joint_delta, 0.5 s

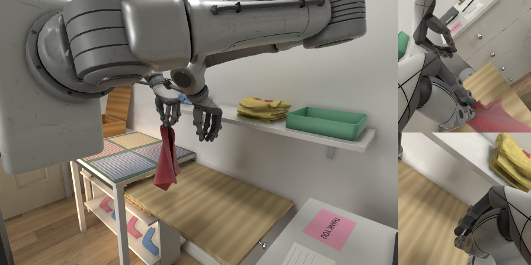R joints 91 53 -84 133 -123 81 -76, 462 -84 1072, -4 4 -100, 100 2 -4, 0, tips 17 42 134, 25 58 135, 6 59 135, -11 59 131. L joints 52 61 -49 140 81 -64 -4, 458 97 1080, 6 0 -100, -3 100 0, 0, tips 16 -35 134, 25 -51 135, 9 -53 136, -12 -52 132. Torso joints 816. Base. Camera -69 -563 1299, 70 66 -29, 69 -72 2

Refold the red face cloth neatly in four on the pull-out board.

R412522504484440410540534t497483500i500518500m500517500r500517500 L500500500500499500501499t505460481i493521489m496514492r500499500 B500500500
